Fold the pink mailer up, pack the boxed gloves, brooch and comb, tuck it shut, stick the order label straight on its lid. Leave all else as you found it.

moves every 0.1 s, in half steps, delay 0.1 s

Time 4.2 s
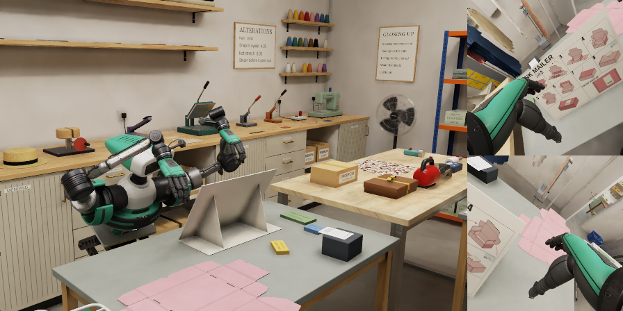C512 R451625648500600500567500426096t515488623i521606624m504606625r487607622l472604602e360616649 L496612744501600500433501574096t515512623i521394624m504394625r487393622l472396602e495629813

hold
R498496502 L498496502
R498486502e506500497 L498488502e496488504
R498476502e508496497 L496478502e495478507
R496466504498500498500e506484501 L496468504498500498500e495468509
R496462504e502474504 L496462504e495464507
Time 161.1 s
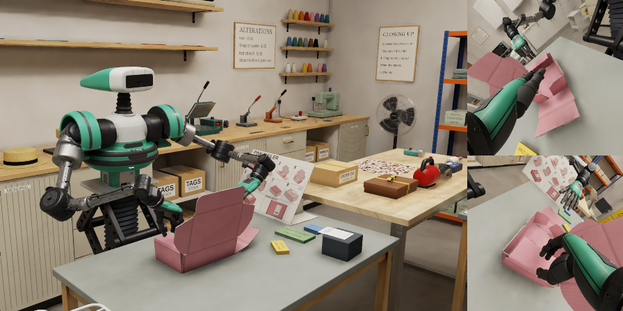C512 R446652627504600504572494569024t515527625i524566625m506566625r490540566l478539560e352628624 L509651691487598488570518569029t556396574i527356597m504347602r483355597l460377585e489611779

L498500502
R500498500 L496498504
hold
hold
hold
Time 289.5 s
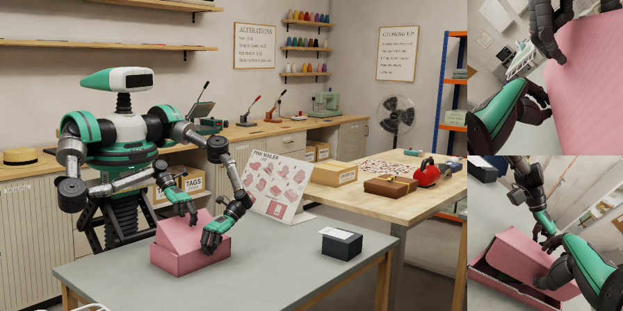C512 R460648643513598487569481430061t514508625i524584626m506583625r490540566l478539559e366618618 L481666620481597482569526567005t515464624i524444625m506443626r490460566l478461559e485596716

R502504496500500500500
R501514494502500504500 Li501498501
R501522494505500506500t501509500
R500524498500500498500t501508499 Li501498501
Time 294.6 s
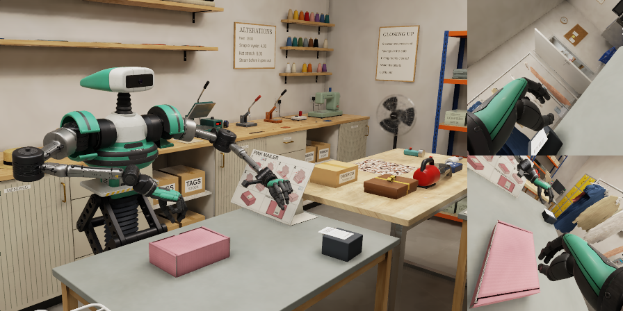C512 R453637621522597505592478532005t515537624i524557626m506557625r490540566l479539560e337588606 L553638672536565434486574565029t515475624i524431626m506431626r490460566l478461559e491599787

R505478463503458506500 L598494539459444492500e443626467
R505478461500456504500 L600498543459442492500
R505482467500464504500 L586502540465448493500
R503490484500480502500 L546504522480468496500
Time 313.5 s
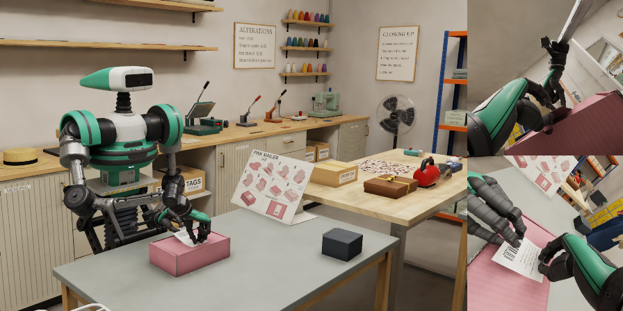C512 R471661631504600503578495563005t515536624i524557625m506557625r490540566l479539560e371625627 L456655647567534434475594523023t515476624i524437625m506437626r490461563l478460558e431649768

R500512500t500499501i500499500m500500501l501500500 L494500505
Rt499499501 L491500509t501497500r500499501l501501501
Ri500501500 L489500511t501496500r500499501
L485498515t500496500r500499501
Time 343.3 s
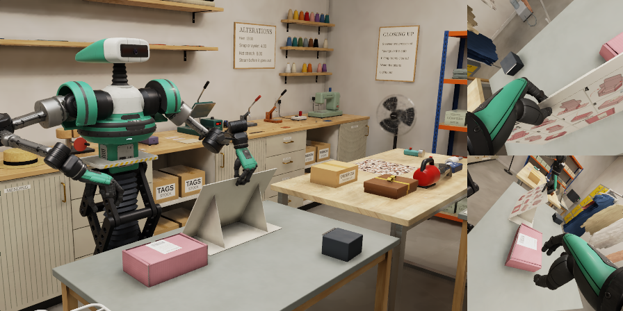C512 R401617595515598508587483547052t515513625i524580625m506580625r490540566l478539559e306563622 L508622691473593525432463563000t516461624i525450626m509449625r490457556l478458551e480596771

Lt501500500i500499500m500501500
Lt500501500m501499500
Lt500501500i500498501m501498500
Lt500501499i500496501m500497499
Lm500497500
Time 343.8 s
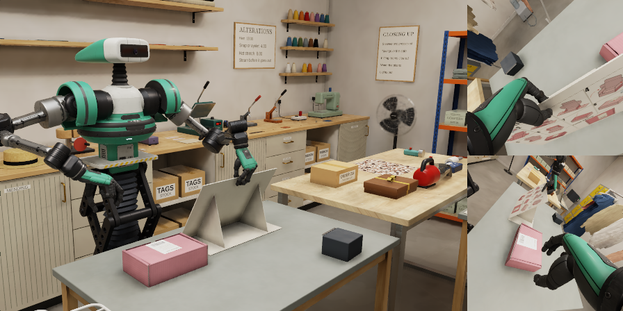C512 R401617595515598508587483547052t515513625i524580625m506580625r490540566l478539559e306563622 L508622691473593525432463563001t515464624i525449626m509447625r490457556l478458551e480596771

Lt500508500i500489500m500490500r500501504l500502503
Lt500513500i499485499m499486500l500501503
Lt500517501i499484500m498484501r500503504l501502505
Lt500516501i499484499m498485501r500501505l501501503
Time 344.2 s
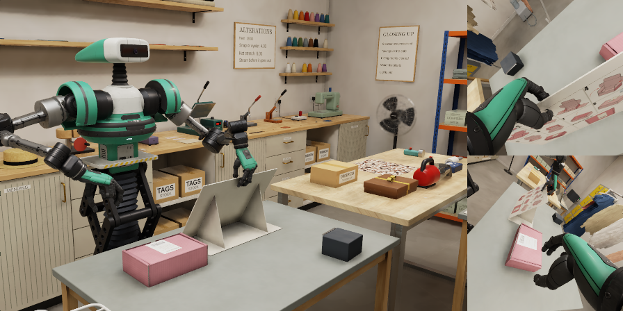C512 R401617595515598508587483547052t515513625i524580625m506580625r490540566l478539559e306563622 L508622691473593525432463563019t515471624i525438626m509437625r490458559l478459553e480596771

Lt500509500r500501505l500500503
Lt500502500r500500504l500500503
Ll500500502
Lr500500501
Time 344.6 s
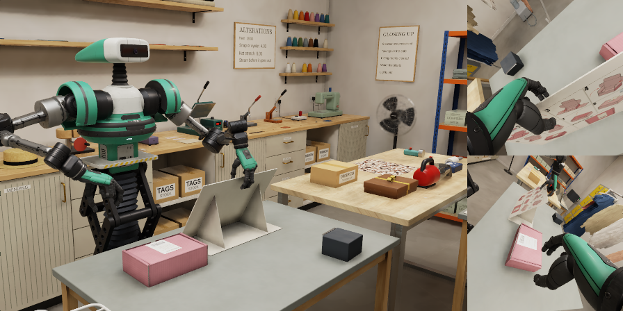C512 R401617595515598508587483547052t515513625i524580625m506580625r490540566l478539559e306563622 L508622691473593525432463563048t515485624i524422625m507422626r490460565l478460557e480596771

Lr500500501l501500501
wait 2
L500498500l500501501
L502496500
L502496498
L504490496
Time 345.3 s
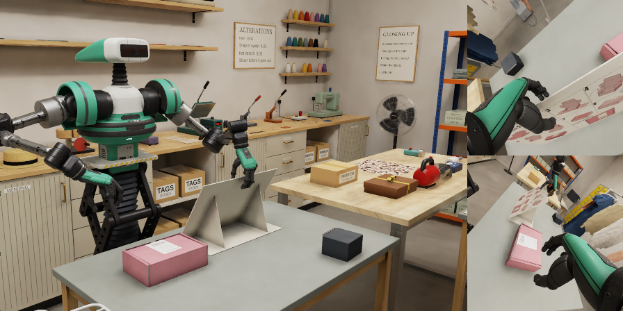C512 R401617595515598508587483547052t515513625i524580625m506580625r490540566l478539559e306563622 L508622691473593525432463563047t515484624i524422625m507422626r490460566l479461560e480596771

L507480491
L515466487
L522452480
L528442475
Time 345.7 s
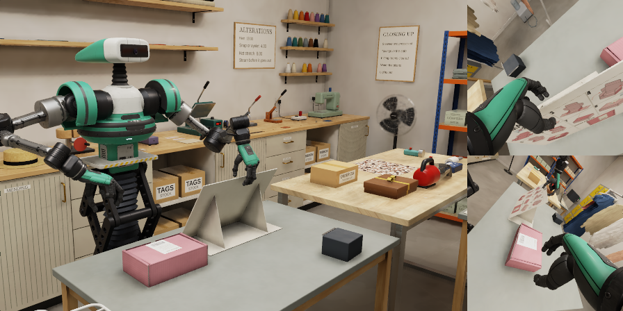C512 R401617595515598508587483547052t515513625i524580625m506580625r490540566l478539559e306563622 L510617689473593525432463563047t515484624i524422625m507422626r490460566l479461560e481595768

L530434471e528464455
L525428488491508493500e530458497
L512426521474522480500e516468561
L502426546463534471500
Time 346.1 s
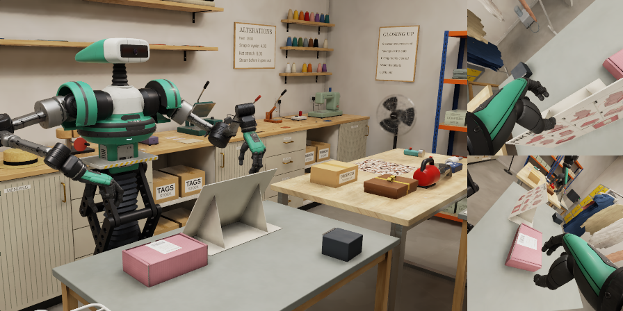C512 R401617594515598508587483547052t515513625i524580625m506580625r490540566l478539559e306563622 L516603685477595522434468568047t515484624i524422625m507422626r490460566l479461560e487588762

L497426556459538468500
L496442545468530475500
L498470522483516488500
hold
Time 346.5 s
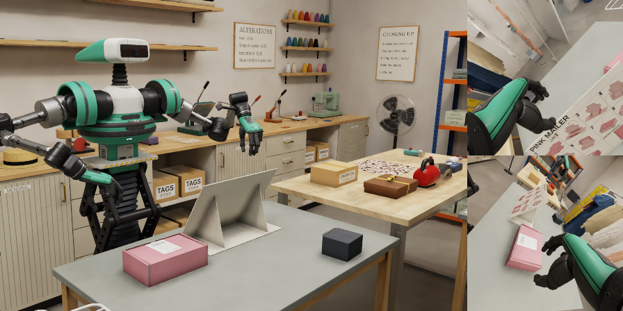C512 R401617595515598508587483547052t515513625i524580625m506580625r490540566l478539559e306563622 L516590694500600500448500585047t515484624i524422625m507422626r490460566l479461560e484585783

hold
hold
hold
hold
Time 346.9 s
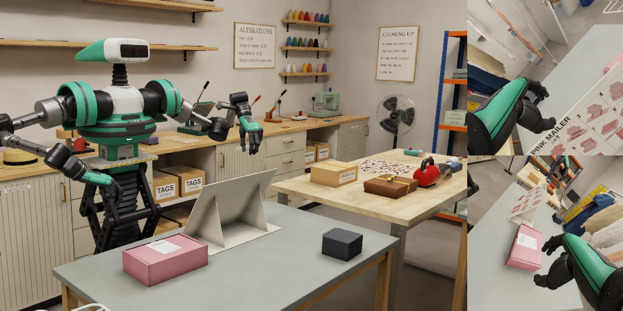C512 R401617595515598508587483547052t515513625i524580625m506580625r490540566l478539559e306563622 L516590693500600500449500586047t515484624i524422625m507422626r490460566l479461560e484585784

L498498504
hold
L500500500
hold
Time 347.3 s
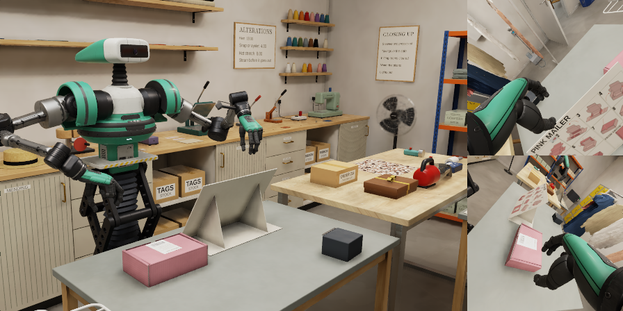C512 R401617595515598508587483547052t515513625i524580625m506580625r490540566l478539559e306563622 L516590694500600500449500586047t515484624i524422625m507422626r490460566l479461560e484585785

hold
hold
hold
hold
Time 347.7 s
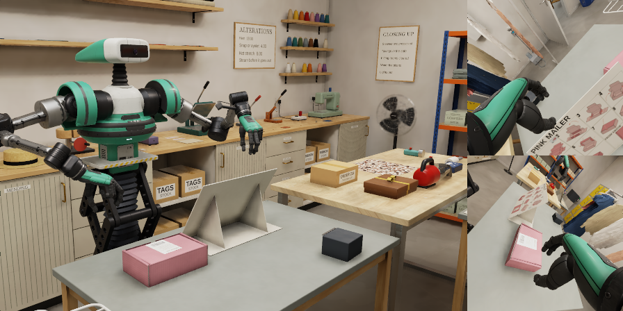C512 R401617595515598508587483547052t515513625i524580625m506580625r490540566l478539559e306563622 L516590694500600500449500586047t515484624i524422625m507422626r490460566l479461560e484585785

hold
hold
hold
hold
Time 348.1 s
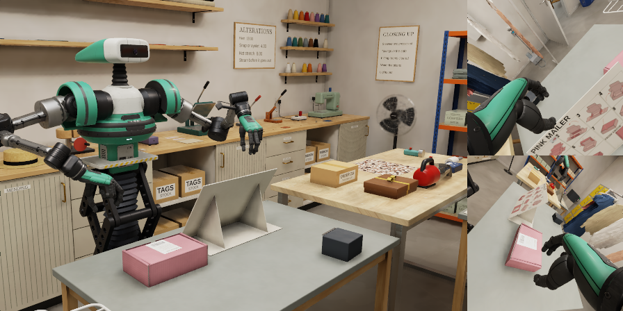C512 R401617595515598508587483547052t515513625i524580625m506580625r490540566l478539559e306563622 L516590694500600500449500586047t515484624i524422625m507422626r490460566l479461560e484585785

done
